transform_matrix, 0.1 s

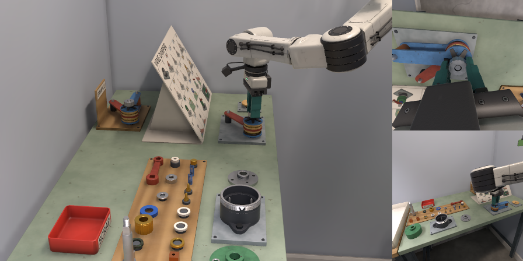R 697 157 955, 0 0 -100, -51 86 0, 32. Base. Camera 326 1598 1603, 33 -84 -44, -93 -36 0
matrix: -0.860 -0.511 0.003 0.697 -0.511 0.860 0.003 0.157 -0.004 0.001 -1.000 0.955; gripper: 0.032
base: 0.000 0.000 0.000

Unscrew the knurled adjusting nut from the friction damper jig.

matrix: -0.482 -0.876 0.000 0.697 -0.876 0.482 -0.001 0.157 0.001 0.000 -1.000 0.954; gripper: 0.001
